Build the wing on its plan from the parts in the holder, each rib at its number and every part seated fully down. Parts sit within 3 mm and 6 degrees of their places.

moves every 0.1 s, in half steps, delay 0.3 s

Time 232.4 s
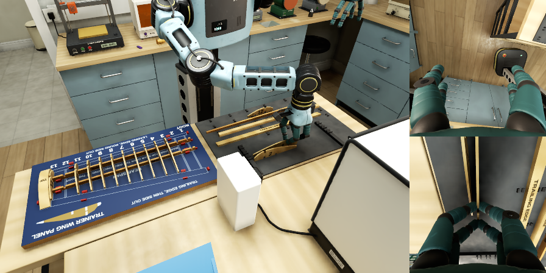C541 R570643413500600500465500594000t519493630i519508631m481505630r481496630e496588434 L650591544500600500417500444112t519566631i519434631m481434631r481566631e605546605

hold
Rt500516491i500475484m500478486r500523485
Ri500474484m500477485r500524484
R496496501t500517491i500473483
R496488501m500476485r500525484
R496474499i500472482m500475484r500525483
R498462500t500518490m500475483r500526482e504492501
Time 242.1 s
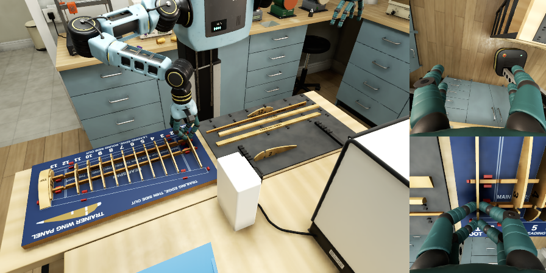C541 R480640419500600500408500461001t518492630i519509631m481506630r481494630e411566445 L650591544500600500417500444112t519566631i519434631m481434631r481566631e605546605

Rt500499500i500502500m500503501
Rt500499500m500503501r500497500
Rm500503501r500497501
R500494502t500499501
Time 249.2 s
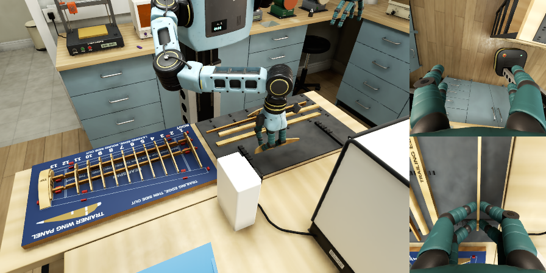C541 R546635400500600500538500408000t518494631i519508631m481507631r481493631e474584425 L650591544500600500417500444112t519566631i519434631m481434631r481566631e605546605

R419498511502546500500
R415498512502546500500
R414500514500546500500
R414500514500548500500
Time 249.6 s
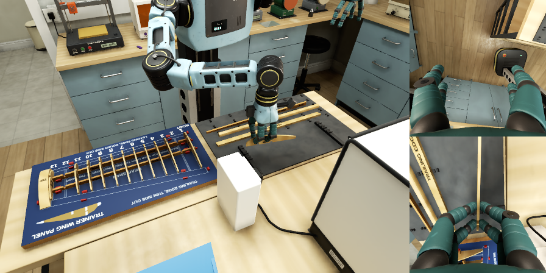C541 R539631401500600500519500402000t518494631i519508631m481507631r481493631e465583424 L650591544499600500417500444112t519566631i519434631m481434631r481566631e605546605

R414500514500548500500
R413500514502548500500
R412500516502546500500
R413500514502546500500
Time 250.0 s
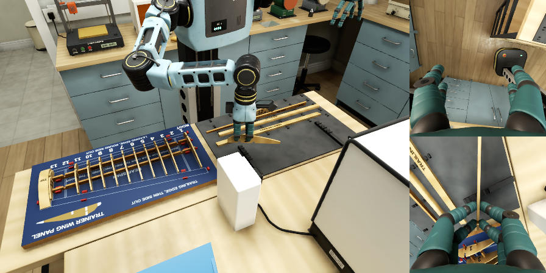C541 R524631403500600499491499400000t518494631i519508631m481507631r481493631e451584425 L650591544499600500417500444112t519566631i519434631m481434631r481566631e605546605

R414500514502546502500
R414498514502546502500
R414498514500546500500
R414500514500546500500
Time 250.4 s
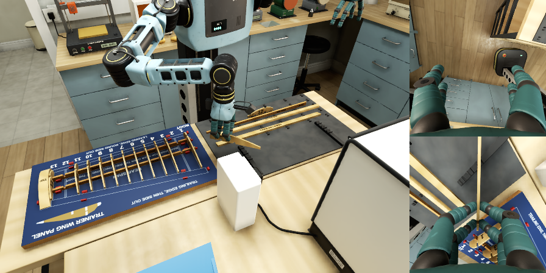C541 R510631406501600499464500407000t518494631i519508631m481507631r481493631e436581429 L650591544500600500417500444112t519566631i519434631m481434631r481566631e605546605

R414500514500546500500
R416500514502548500500
R423500513502548500500
R431498513502546500500
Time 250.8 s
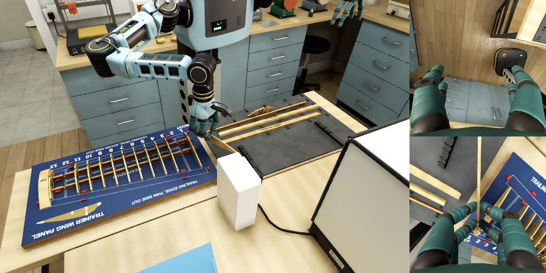C541 R495631408501600499440500420000t518494631i519508631m481507631r481493631e423576435 L650591544500600500417500444112t519566631i519434631m481434631r481566631e605546605

R441498510500546502500
R452504508500542502500
R463514506500536500500
R473522506500524500500
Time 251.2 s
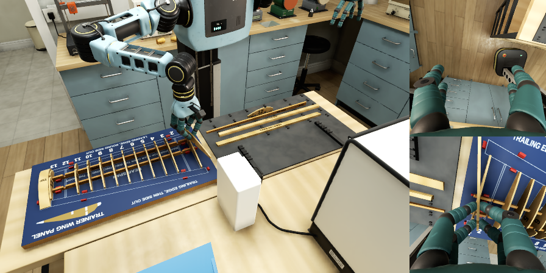C541 R481631410501600500418500443000t518494631i519508631m481507631r481493631e411566445 L650591544500600500417500444112t519566631i519434631m481434631r481566631e605546605

R479526505
R487524504
R493516503t500512495m500482490
R498510502500500500500
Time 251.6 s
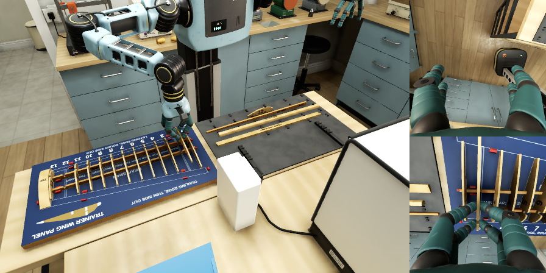C541 R475633411500600499409500459000t518494631i519508631m481507631r481493631e409563447 L650591544500600500417500444112t519566631i519434631m481434631r481566631e605546605

hold
hold
R498500502
hold
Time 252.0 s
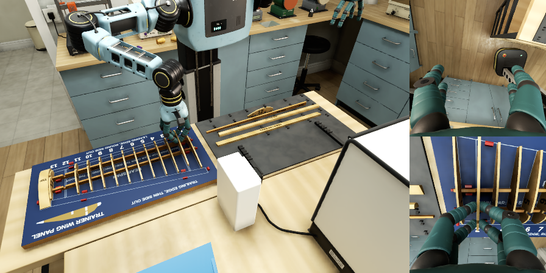C541 R474636411500600499408500461000t518494631i519508631m481507631r481493631e409563448 L650591544500600500417500444112t519566631i519434631m481434631r481566631e605546605

hold
R500502502
R500506502500496500500
R499510504
R500512502
R500512502
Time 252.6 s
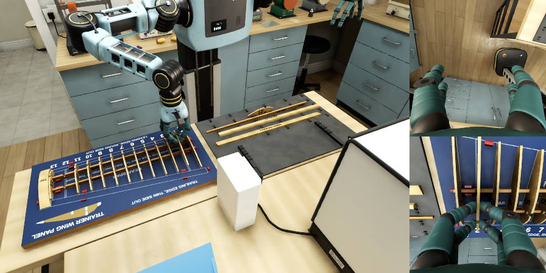C541 R474637411500600500408500461000t518494631i519508631m481507631r481493631e409563448 L650591544500600500417500444112t519566631i519434631m481434631r481566631e605546605

R498512502
R498512502500500500500
R498512502
R498512502
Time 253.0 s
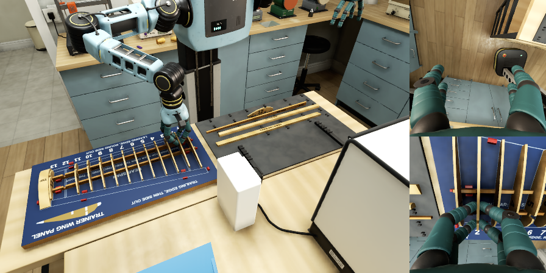C541 R474639412500600500409500459000t518494631i519508631m481507631r481493631e409563447 L650591544500600500417500444112t519566631i519434631m481434631r481566631e605546605

R498512502
R500510502
R500506502
hold
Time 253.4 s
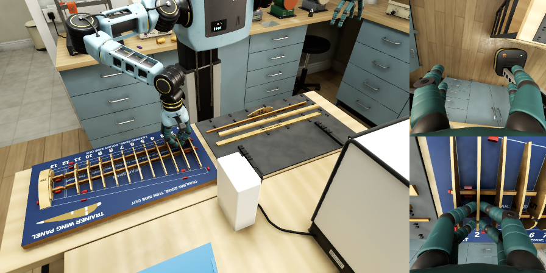C541 R474641412500600500409500459000t518494631i519508631m481507631r481493631e409564447 L650591544500600500417500444112t519566631i519434631m481434631r481566631e605546605

hold
R498500500
hold
hold
hold
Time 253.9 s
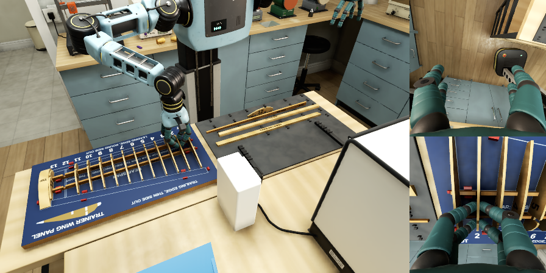C541 R474641412500600500409500459000t518494631i519508631m481507630r481493630e410564447 L650591544500600500417500444112t519566631i519434631m481434631r481566631e605546605

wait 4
Rt500511495i500481491r500517491
Rt500505498i500491496m500491496r500508496
Rt500499500i500501500m500501500r500499500
Rt500498500i500502500m500503500r500498500
Rt500496500i500504500m500504500r500496500
Rt500494500i500505500m500506500r500495500
Rt500494500r500495500
Rt500497500i500502500m500502500r500498500
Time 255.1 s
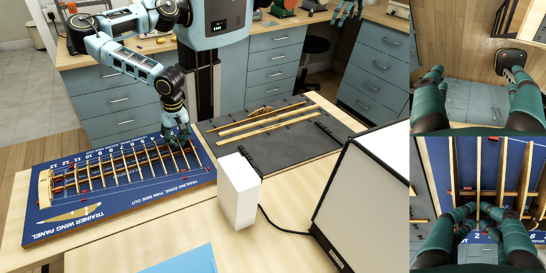C541 R474641411500600500409500459002t518492631i519510631m481509631r481491631e410564447 L650591544500600500417500444112t519566631i519434631m481434631r481566631e605546605

hold
hold
hold
R498496502
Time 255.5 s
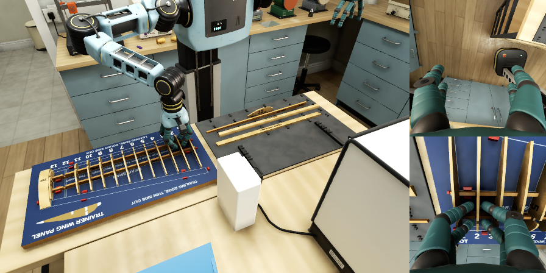C541 R474642411500600500409500459012t518486631i519514631m481514631r481486631e410564447 L650591544500600500417500444112t519566631i519434631m481434631r481566631e605546605

R500494502
R500484502
R500474502
R498466502
R498464502
R507472507500506500500
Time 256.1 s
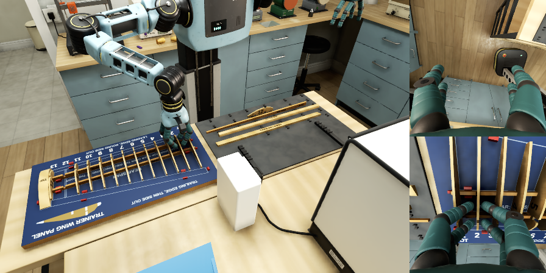C541 R474641411500600500409500459012t518486631i519514631m481513631r481486631e409564447 L650591544500600500417500444112t519566631i519434631m481434631r481566631e605546605

R522484516500518500500
R542494527500530500500
R558498538500540500500
R575500549502544500500
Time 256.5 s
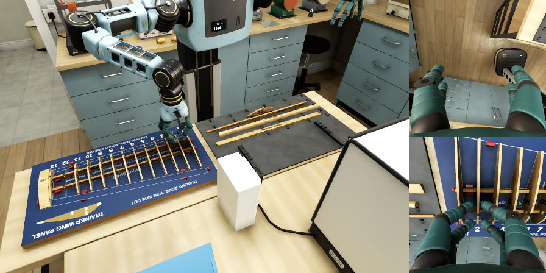C541 R474635412500600500408500460012t518486631i519514631m481513631r481486631e409562448 L650591544500600500417500444112t519566631i519434631m481434631r481566631e605546605

R584500555500546500500
R592498558500546500500
R593498560500548498500
R593498560500548498500
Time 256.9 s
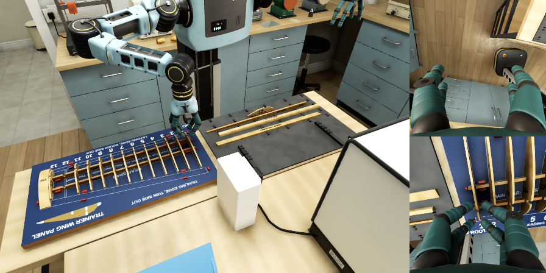C541 R483634417499600500402499480012t518486631i519514631m481513631r481486631e412568443 L650591544500600500417500444112t519566631i519434631m481434631r481566631e605546605

R591500560500548498500
R591500560500548500500
R593500560500548500500e603554467
R594498558500548498500e606550475
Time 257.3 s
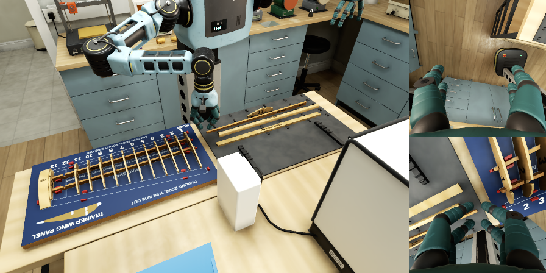C541 R499634427500600500400500507012t518486631i519514631m481513631r481486631e423579436 L650591544500600500417500444112t519566631i519434631m481434631r481566631e605546605

R594498558500546498500e607546481
R591498560500546498500e608530484
R591500560500548498500e610514486
R591500560500548500500e610496486
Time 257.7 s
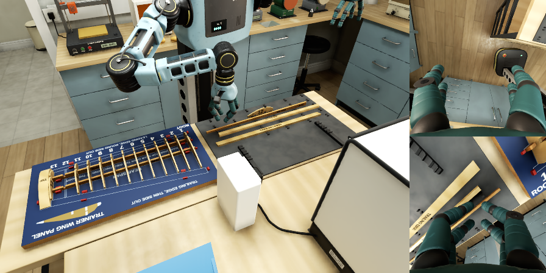C541 R515634437499600500406499535012t518486631i519514631m481513631r481486631e440589430 L650591544500600500417500444112t519566631i519434631m481434631r481566631e605546605

R591500560500548498500e609486490
R588498557500548498500e604484497
R580498552500548498500e596494508
R571498547500548498500e583496512
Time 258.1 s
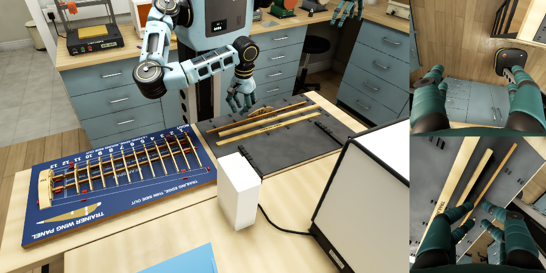C541 R532634447500600500420499560012t518486631i519514631m481513631r481486631e459593427 L650591544500600500417500444112t519566631i519434631m481434631r481566631e605546605

R560498541500548498500e571488510
R547504532500542498500e555488509
R536514524500534498500e540500513
R525522518500522498500
